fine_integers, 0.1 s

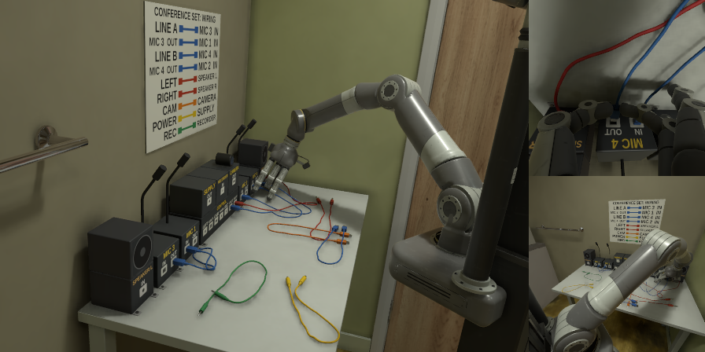R 796 50 33, 25 28 -93, -63 77 6, 9, tips 0 -18 158, 30 94 176, 0 14 161, -30 94 176. Camera -430 1059 574, 74 -60 -30, -61 -79 7
79606,5014,3259,-9250,26326,2647,892,0,-1811,15801,3034,9373,17641,0,1412,16066,-3034,9354,17643

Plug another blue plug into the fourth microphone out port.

79701,4960,3341,-9162,26427,2549,0,0,-1193,15485,3034,9429,17605,0,305,15453,-3034,9351,17684
